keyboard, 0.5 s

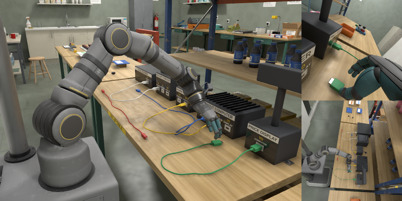R 221 393 734, 29 96 3, 24 -5 -97, 37, tips 13 14 104, 17 64 105, 4 64 105. Base. Camera 444, 0 35 94, 100 0 0

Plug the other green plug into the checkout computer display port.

> f27 x13 thumb 0 5 0 index 0 -6 0 middle 0 -6 0
